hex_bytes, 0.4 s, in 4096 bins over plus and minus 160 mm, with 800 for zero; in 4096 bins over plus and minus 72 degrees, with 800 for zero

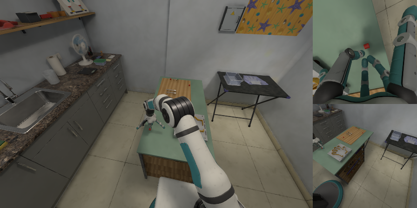R -48 822 578, 0 100 0, -2 0 100, 11, tips 0 -13 147, 109 -36 132, 8 11 146, -8 11 147, -113 -36 129. Base. Head 11 44. Camera 1713, 0 70 72, 100 0 0

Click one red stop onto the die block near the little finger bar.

7E67E180A8017FF429F2D8007F77FD8068048058017FF8088037F58008027ED801800800800800800
